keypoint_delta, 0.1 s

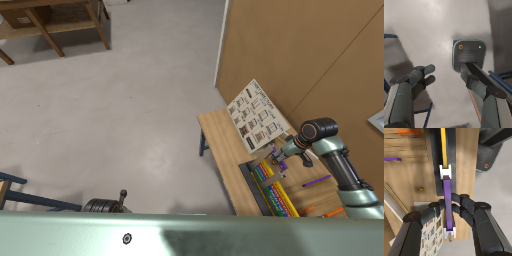R 388 636 258, -5 100 -2, -95 -5 -29, 6, tips 0 -12 145, 12 11 146, -12 11 147. L -251 701 35, -3 100 0, 100 3 -6, 49, tips 0 34 146, 12 -32 146, -12 -32 146. Base. Camera 942, 0 83 55, 100 0 0

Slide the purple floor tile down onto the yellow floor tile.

R499515500496500500507500503t500523488i500481491m500480490 L500500500504500499495500500t500500500i500500500m500500500 B500500500
